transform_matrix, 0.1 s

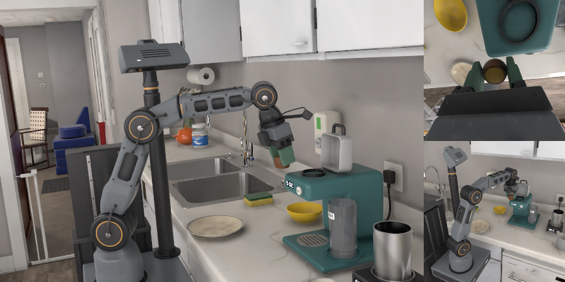R 220 471 260, 0 26 -97, 100 3 0, 44. Camera 1369 -76 550, -94 28 -18, 30 95 -7
matrix: -0.026 1.000 -0.003 0.220 0.965 0.026 0.261 0.471 0.261 0.004 -0.965 0.260; gripper: 0.044

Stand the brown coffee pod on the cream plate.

matrix: -0.051 0.999 -0.012 0.180 0.966 0.053 0.251 0.441 0.252 0.001 -0.968 0.247; gripper: 0.039
